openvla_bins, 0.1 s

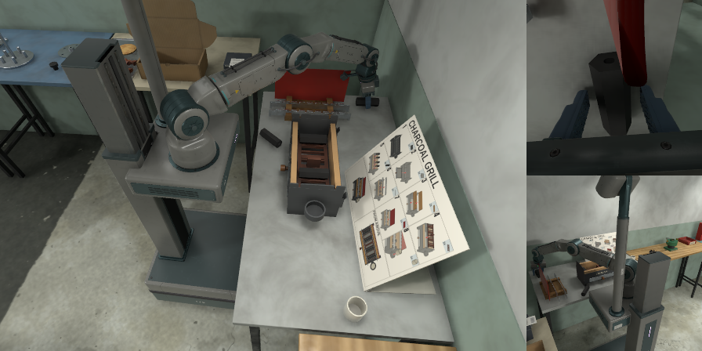R 441 -318 1341, 27 56 78, 6 -82 57, 54. Base. Camera 857, 0 -64 -77

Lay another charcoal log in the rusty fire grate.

128 128 128 128 127 127 126 128 128 128
